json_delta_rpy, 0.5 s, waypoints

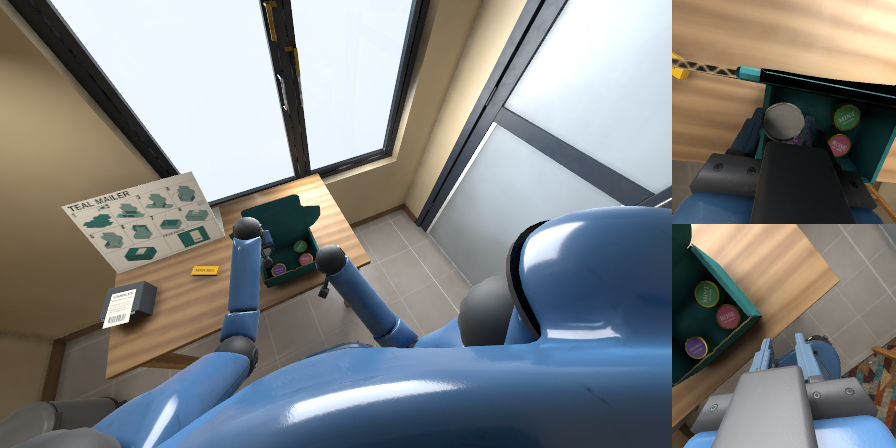R 411 -117 138, 32 -14 -94, -41 -91 0, 32. L 568 117 111, 26 3 -97, 10 -100 -1, 56. Base. Camera 99 -22 862, 54 -17 -82, -30 -95 0

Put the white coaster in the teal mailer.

{"right": {"position": {"x": 0.2, "y": 0.2, "z": 0.1}, "rotation": {"roll": 0.5, "pitch": 0.6, "yaw": -0.2}}, "left": {"position": {"x": 11.4, "y": -29.9, "z": 0.0}, "rotation": {"roll": -0.4, "pitch": 0.0, "yaw": -0.5}, "grip": 0.57}, "base": {"forward": 0.1, "left": -0.5, "turn_left": 0.0}}
